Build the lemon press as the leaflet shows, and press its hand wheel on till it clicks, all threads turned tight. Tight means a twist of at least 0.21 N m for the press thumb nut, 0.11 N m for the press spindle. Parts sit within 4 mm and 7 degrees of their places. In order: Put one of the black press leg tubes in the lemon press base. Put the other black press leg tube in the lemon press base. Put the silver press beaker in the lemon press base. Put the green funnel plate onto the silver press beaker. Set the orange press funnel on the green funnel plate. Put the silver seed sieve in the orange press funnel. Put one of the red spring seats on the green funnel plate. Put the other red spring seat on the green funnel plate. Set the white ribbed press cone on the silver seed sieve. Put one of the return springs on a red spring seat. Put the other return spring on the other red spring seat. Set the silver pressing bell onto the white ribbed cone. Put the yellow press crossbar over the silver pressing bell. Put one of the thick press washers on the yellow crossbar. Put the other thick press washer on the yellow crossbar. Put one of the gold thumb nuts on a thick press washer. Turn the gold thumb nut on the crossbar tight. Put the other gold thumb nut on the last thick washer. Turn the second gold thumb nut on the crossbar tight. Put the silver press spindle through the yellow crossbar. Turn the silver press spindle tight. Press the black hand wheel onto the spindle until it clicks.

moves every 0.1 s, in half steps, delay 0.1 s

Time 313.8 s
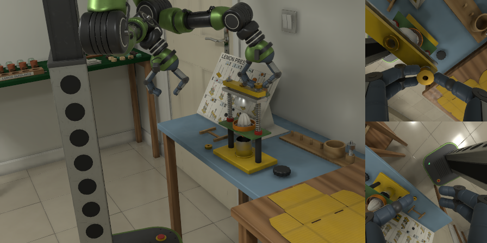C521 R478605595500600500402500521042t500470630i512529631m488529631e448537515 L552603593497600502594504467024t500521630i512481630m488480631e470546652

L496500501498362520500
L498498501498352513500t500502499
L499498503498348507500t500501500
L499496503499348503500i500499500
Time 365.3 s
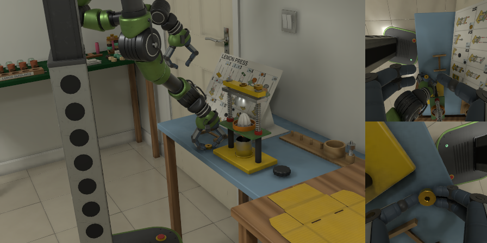C521 R512674636500600500400500496023t500480630i512519631m488520631e461559582 L490604679500600501594500535035t500527630i512475631m488475631e390548693

Rt500505496i500496497m500495497
R498492501
R498482501t500505498i500496499m500495498
R499464498
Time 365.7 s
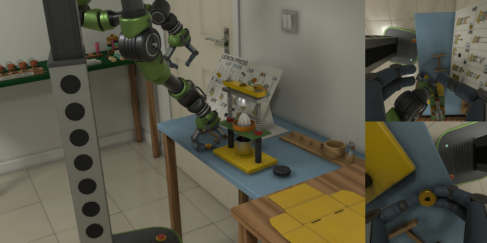C521 R512674635500600500400500496022t500481629i512519630m488520631e461559582 L490604679500600501594500535035t500527630i512475631m488475631e390548693

R499448498
R499440496
R497442499
R497458499
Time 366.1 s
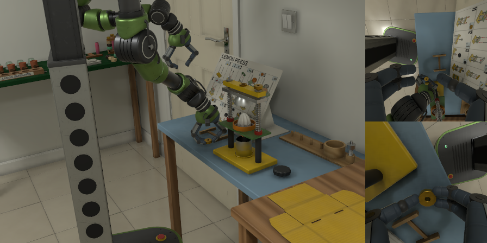C521 R512669636500600500400500496022t500481629i512519631m488520630e458559576 L490604679500600501594500535035t500527630i512475631m488475631e390548693

hold
hold
hold
hold
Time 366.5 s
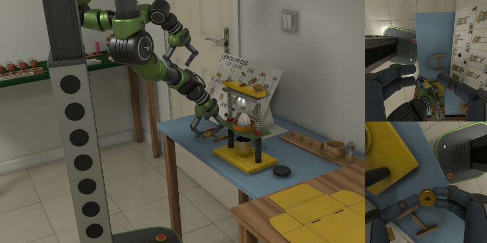C521 R512662635500600500400500496022t500481629i512519631m488520630e456559573 L490604679500600501594500535035t500527630i512475631m488475631e390548693

R499490504
R499476511500498500500
R500450525501494497500
R502424537503490497500
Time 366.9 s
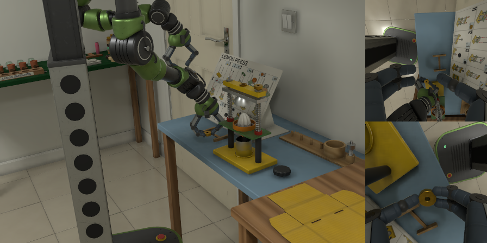C521 R512660636500600500400500495022t500481629i512519631m488520630e456559573 L490604679500600501594500535035t500527630i512475631m488475631e390548693

R503398549504486494500
R508382556506482494500
R516372562507482496500
R522370562506480498500
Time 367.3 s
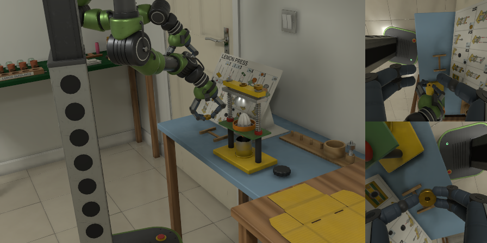C521 R513644644503600503401504488022t500481629i512519631m488520630e455559570 L490604679500600501594500535035t500527630i512475631m488475631e390548693

R535370562504480499500
R546374563503480501500
R558378568501480502500
R565384569499480503500
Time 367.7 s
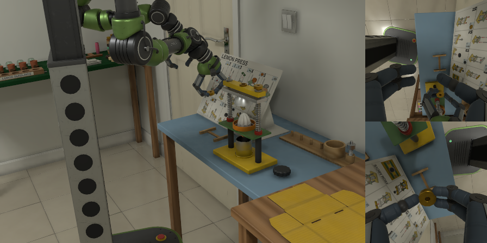C521 R518624655503600505403504477022t500481629i512519631m488520630e456559573 L490604679500600501594500535035t500527630i512475631m488475631e390548693

R572390573497480503500
R575394575495482504500
R573398575492482502500
R570402572492484502500
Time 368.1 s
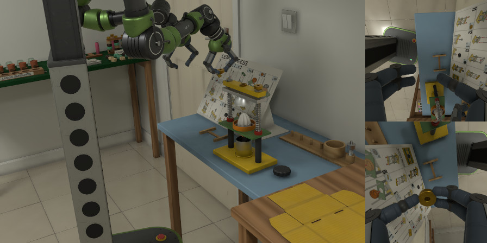C521 R530607667501600504406502467022t500481629i512519631m488520630e464558585 L490604679500600501594500535035t500527630i512475631m488475631e390548693

R558416561494486502500
R545434547496488501500
R526458527
hold
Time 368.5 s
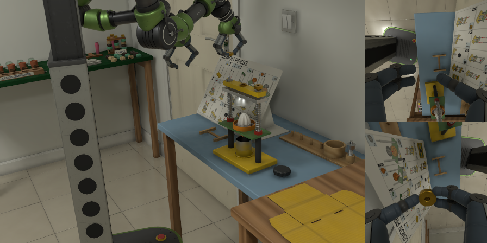C521 R539595676499600500408500460022t500481629i512519631m488520630e474554599 L490604679500600501594500535035t500527630i512475631m488475631e390548693

hold
hold
R499498498
hold
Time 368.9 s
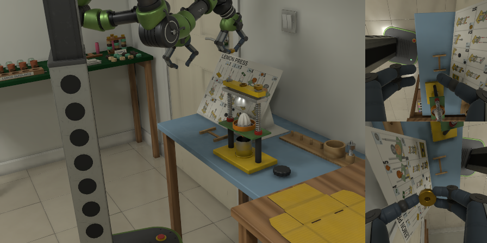C521 R540592677500600500409500458022t500481629i512519631m488520630e475553601 L490604679500600501594500535035t500527630i512475631m488475631e390548693

L499500498 B499497500
B495490500
B488479500
R496496489500500500500 B482468501
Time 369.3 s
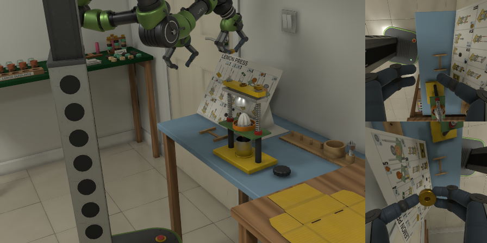C521 R540593676499600500409499458022t500481629i512519631m488520630e475553599 L490605677500600500594500535035t500527630i512475631m488475631e389548691

B477458501
B473450501
R498498492 B470445501
B469442502
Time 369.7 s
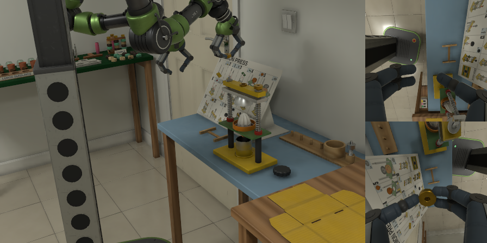C521 R535592658499600500409499458022t500481629i512519631m488520630e470554581 L484604659500600500594500535035t500527630i512475631m488475631e384548674

B469442502
B470445501
Ri500496498m500495498 B473449501
B476455501
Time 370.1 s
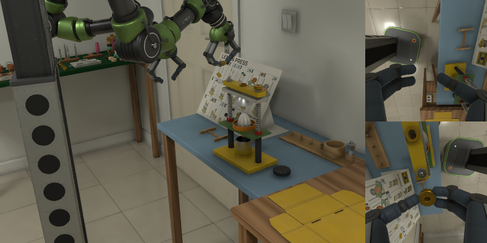C521 R527592632499600500409499458022t500481629i512519631m488520630e463553555 L477604633500600501594500535035t500527630i512475631m488475631e377548646

B480463501
B485474500
B492485500
hold
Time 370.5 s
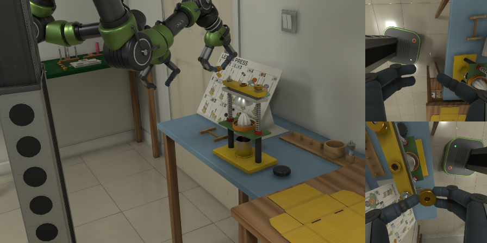C521 R522592612500600500409500457021t500481629i512519630m488520630e458553538 L472604613500600501593499535035t500527630i512475631m488475631e372548629

hold
hold
hold
hold
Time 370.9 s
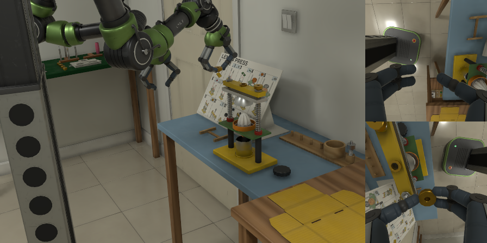C521 R522593614499600499410499457021t500481629i512518630m488520630e458553536 L472605615500600500593500535035t500527630i512475631m488475631e371548627

hold
hold
hold
hold
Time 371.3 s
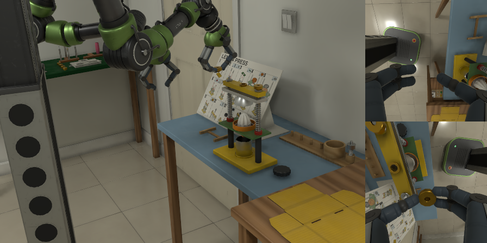C521 R522592613499600500409499457021t500481629i512518630m488520630e458553536 L472604614500600501594500535035t500527630i512475631m488475631e371548628

hold
hold
hold
hold
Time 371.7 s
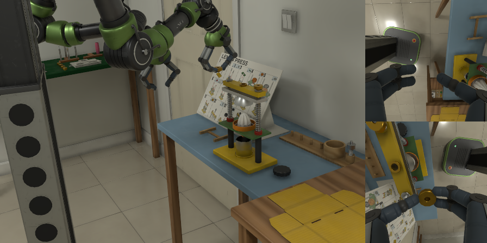C521 R522592613499600500410499457021t500481629i512518630m488520630e458553536 L472604614500600500593500536035t500527630i512475631m488475631e371548627

R509494510500496500500
R524490528500492500500
R542482552502484499500
R553478567501480497500
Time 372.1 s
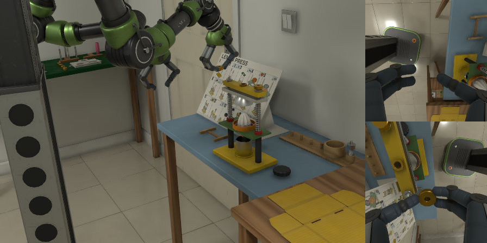C521 R524592616499600500411499455021t500481629i512518630m488520630e459553538 L472604614500600501593500535035t500527630i512475631m488475631e371548627

R549492560501482497500
R535508543501488497500
R518514522
R506508506502496499500
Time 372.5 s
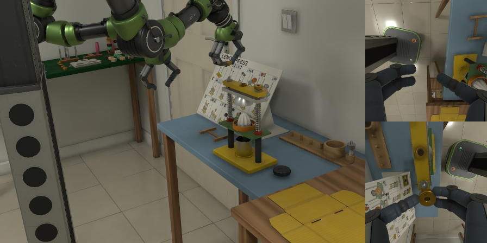C521 R532591625500600500415500447021t500481629i512518630m488520630e466548546 L472604614500600500593500535035t500527630i512475631m488475631e371548627

R500502500
hold
hold
hold
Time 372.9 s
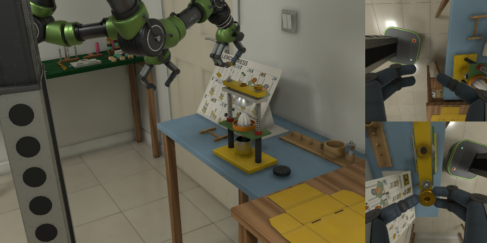C521 R532592626500600500416500446021t500481629i512518630m488520630e467547547 L472604614500600501594500535035t500527630i512475631m488475631e371548627

R499504498501500502500
R501510497499500504500
R501520497
R501528497
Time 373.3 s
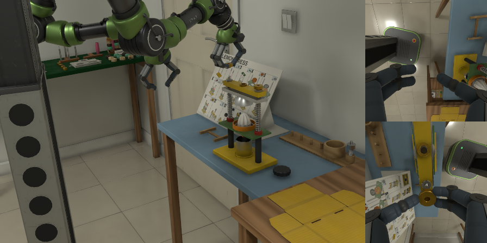C521 R532593626499600500416499446021t500481629i512518630m488520630e467547547 L472604614500600500593500535035t500527630i512475631m488475631e371548627

R499536498
R499536498
R497528499
hold
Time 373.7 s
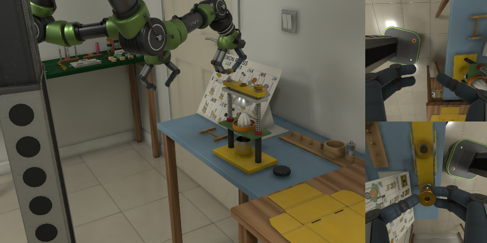C521 R533599626498600500416498446021t500481629i512518630m488520630e467547547 L472604614500600501593500535035t500527630i512475631m488475631e371548627

hold
R499500496
R499498496
hold
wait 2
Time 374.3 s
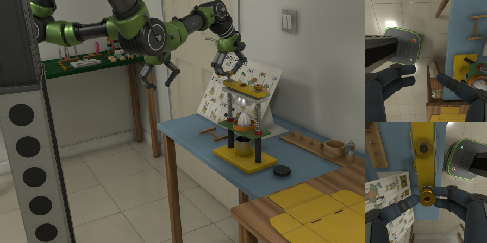C521 R533600626498600500416498446021t500481629i512518630m488520630e467547547 L472604614500600500593500535035t500527630i512475631m488475631e371548627

R499496496
hold
hold
R497498497
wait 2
R497500497
R497506497
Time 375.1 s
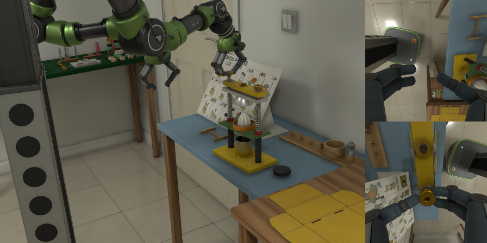C521 R532600626498600500416498446021t500481629i512518630m488520630e467547547 L472604614500600500593500535035t500527630i512475631m488475631e371548627

R497510499
R499512498
R499512498
hold
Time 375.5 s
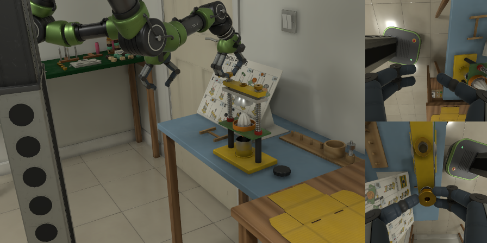C521 R532602626498600500416498446021t500481629i512518630m488519630e467547547 L472604614500600500593500535035t500527630i512475631m488475631e371548627

hold
hold
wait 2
R499500496500522500500i500495498m500494497
R499500496500548500500t500507497i500494498m500492497
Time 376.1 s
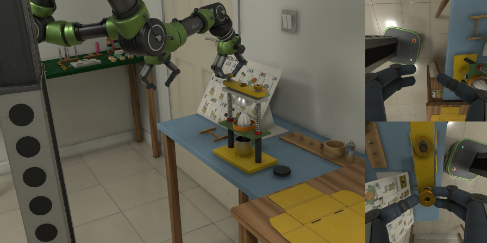C521 R532603626498600500416498446021t500481629i512518630m488519630e467547547 L472604614500600500593500535035t500527630i512475631m488475631e371548627

R498500494500584500500
R498498494500610500500
R499498496499628498500
R499498496499638498500
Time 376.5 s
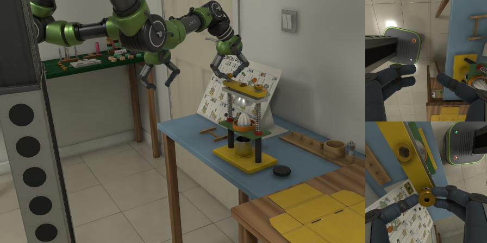C521 R532603626497600501401497489020t500481629i512517630m488519630e467545550 L472604614500600501593500535035t500527630i512475631m488475631e371548627

R497500497499640498500
R497500497499640498500
R497498497499640498500
R497498497497636499500
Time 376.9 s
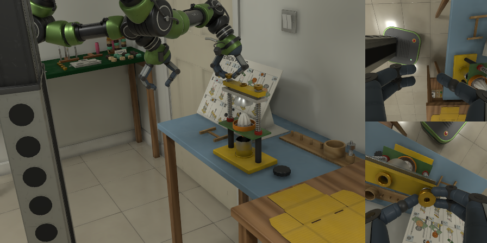C521 R532603626499600502421498561020t500481629i512517630m488519630e472537561 L472604614500600501594500535035t500527630i512475631m488475631e371548627

R496498495497620499500
R496498495497596499500
R498498494498562501500
R498498494500532500500
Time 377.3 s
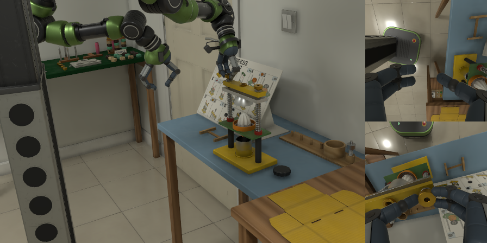C521 R532603625501600501473499596020t500481629i512517630m488519630e480523572 L472604614500600501593500535035t500527630i512475631m488475631e371548627

hold
hold
hold
hold
R497498497500498500500t500504498i500498499m500496498
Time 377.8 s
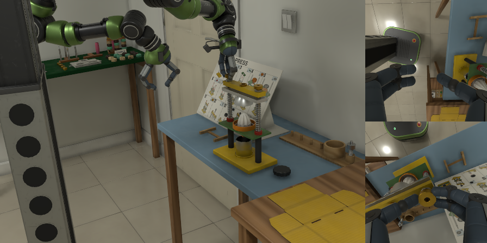C521 R532603625501600501482499598020t500481629i512517630m488519630e482519573 L472604614500600500593500535035t500527630i512475631m488475631e371548628

R497500497502492499500t500499500i500499500m500499500
R499500498504474501500t500498500i500501500m500501500
R499500498509450503500t500497500i500503500m500503500
R499500498513414508500t500497500i500504500m500504500
R499500498516384512500t500497500
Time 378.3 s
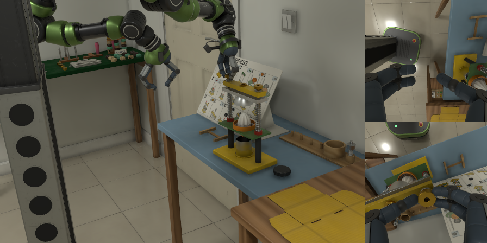C521 R532603625500600502475498597024t500479629i512518630m488520631e481523571 L472604614500600500593500535035t500527630i512475631m488475631e371548628

R499498498514364512500
R499498496509356510500i500502500
R499498496506354504500
R499498496503354501500
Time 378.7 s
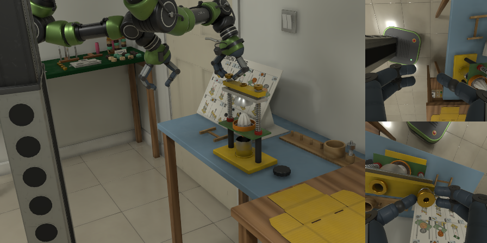C521 R532603626490599508424487564030t500476629i512522630m488523631e475536561 L472604614500600500593500535035t500527630i512475631m488475631e371548627

R499498496500354500500
R501498497499356498500
R501498497501376497500
R501498497501402497500
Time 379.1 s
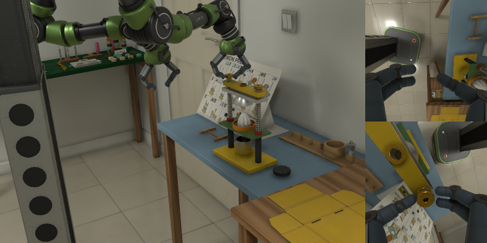C521 R531603626485599496403484479031t500475629i512523631m488523631e472541554 L472604614500600500593500536035t500527630i512475631m488475631e371548627

R501498497502438499500
hold
hold
hold
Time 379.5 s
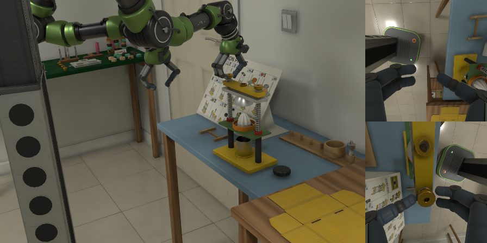C521 R532603626488599491420485441031t500475629i512523631m488523631e472543552 L472604614500600500593500535035t500527630i512475631m488475631e371548627

hold
hold
R499498496500502500500t500505500i500495500m500495500
R499498496500504500500
R499498496500506500500t500505500i500495500m500495500
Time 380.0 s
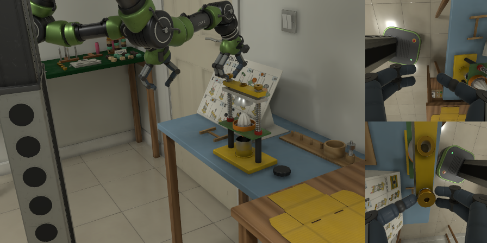C521 R532603626488599491422485439030t500476629i512522630m488523631e472543552 L472604614500600500593500535035t500527630i512475631m488475631e371548627

R497498497500510500500t500499500i500495500m500495500
R497498497500528500500t500499500i500500499m500495500
R497498497500550500500t500504498i500498499m500498499
R499498498500580500500t500508496i500497498m500498498
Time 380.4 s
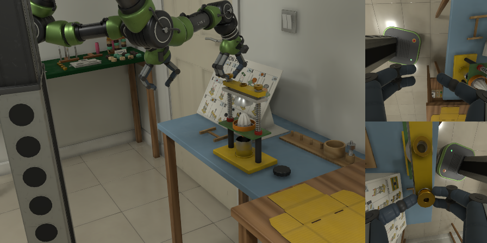C521 R532603625487599492417485447024t500477630i512518631m488517631e472543552 L472604614500600500593500535035t500527630i512475631m488475631e371548627

R499500498499606498500t500510495i500495498m500497497
R499500496499622498500t500508496i500496498m500497498
R499498496499630498500
R497496497499634498500t500508497i500495498m500496498
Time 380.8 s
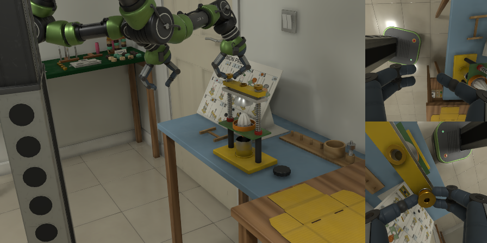C521 R532603626484599500401484499021t500480629i512518630m488517630e472541555 L472604614500600500593500535035t500527630i512475631m488475631e371548627

R497496497499634498500
R497498497499634498500
R497498497499634498500t500508496
R497498497498632501500
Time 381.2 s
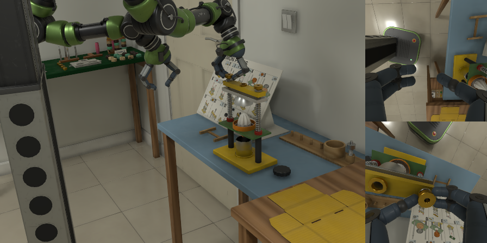C521 R532603626489599511426485566021t500480629i512518630m488517630e475536560 L472604614500600501594500535035t500527630i512475631m488475631e371548627

R497498497498632501500
R497498497498632501500
R497496497498630501500
R499496496498614501500
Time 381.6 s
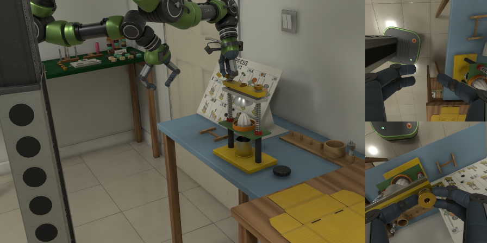C521 R532603626499599515490485598021t500480629i512518630m488517630e480529566 L472604614500600501594500535035t500527630i512475631m488475631e371548627

R499496496498594501500
R499496496500560500500
R499496496500532500500
hold
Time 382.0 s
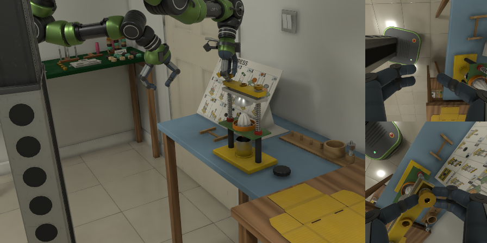C521 R532603626505599513535486593021t500480629i512518630m488517630e484524568 L472604614500600500593500536035t500527630i512475631m488475631e371548627

hold
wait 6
R499496498500498500500t500504499i500497499m500497499
R499496498500492500500t500501500i500499500m500499500
R499496496500474500500t500498500i500501500m500502500
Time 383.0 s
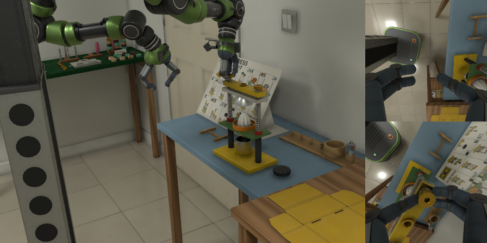C521 R532603626506599513539486591021t500480629i512518630m488518630e484524568 L472604614500600500593500535035t500527630i512475631m488475631e371548627

R499496496502450499500t500497499i500503500m500503500
R499498496502420499500t500497499i500503499m500504499
R497498497500394500500m500503500
R497500497500376500500t500499500i500502500m500503500
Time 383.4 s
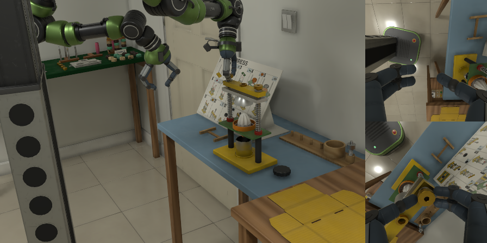C521 R532603626504599514524485596026t500478629i512521631m488519630e483525567 L472604614500600500593500535035t500527630i512475631m488475631e371548627

R499498496499370498500
R499498496499366498500t500500501
R499498496499366498500
R499498496499366498500
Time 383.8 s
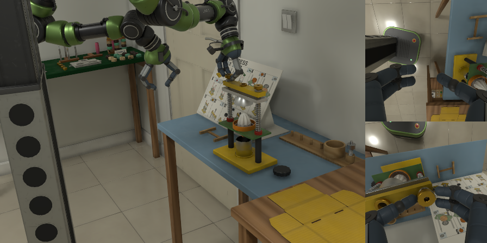C521 R532603626492599514452484586030t500476629i512523630m488523630e478532564 L472604614500600500593500535035t500527630i512475631m488475631e371548627

R498498494499366498500t500499500i500501500
R498498494499366498500
R499498496499366498500
R499498496499366498500
